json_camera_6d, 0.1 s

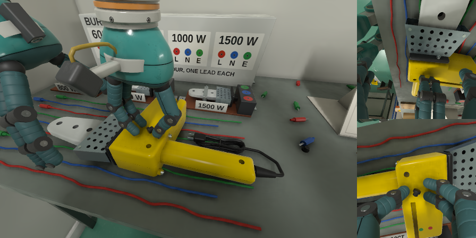R -54 14 236, -4 75 66, -93 -27 25, 20, tips 0 -19 146, 12 18 147, -12 18 147. L -142 -3 216, 41 75 51, 20 -62 76, 126, tips 0 75 145, 12 -74 147, -12 -74 147. Base. Head 14 40. Camera 249, 0 -77 -64
{"right": {"position": [-0.054, 0.014, 0.236], "rotation": [-0.368, 0.606, -0.705, -0.929, -0.274, 0.249], "gripper": 0.020, "thumb": [0.000, -0.019, 0.146], "index": [0.012, 0.018, 0.147], "middle": [-0.012, 0.018, 0.147]}, "left": {"position": [-0.142, -0.003, 0.216], "rotation": [-0.889, 0.213, 0.406, 0.197, -0.622, 0.758], "gripper": 0.126, "thumb": [0.000, 0.075, 0.145], "index": [0.012, -0.074, 0.147], "middle": [-0.012, -0.074, 0.147]}, "base": [0.000, 0.000, 0.000], "head": [0.237, 0.697]}

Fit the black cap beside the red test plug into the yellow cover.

{"right": {"position": [-0.054, 0.016, 0.238], "rotation": [-0.370, 0.604, -0.706, -0.928, -0.276, 0.250], "gripper": 0.020, "thumb": [0.000, -0.018, 0.146], "index": [0.012, 0.018, 0.146], "middle": [-0.012, 0.017, 0.147]}, "left": {"position": [-0.142, -0.002, 0.216], "rotation": [-0.889, 0.214, 0.405, 0.197, -0.620, 0.760], "gripper": 0.126, "thumb": [0.000, 0.074, 0.146], "index": [0.012, -0.074, 0.147], "middle": [-0.012, -0.074, 0.147]}, "base": [0.000, 0.000, 0.000], "head": [0.237, 0.697]}
